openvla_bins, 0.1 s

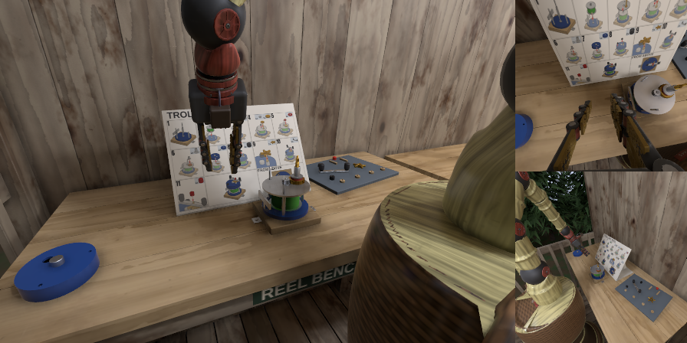R -79 -22 519, -8 65 75, 98 -9 19, 40. Camera 361, -1 -93 -38

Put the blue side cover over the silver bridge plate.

110 135 122 121 118 122 76
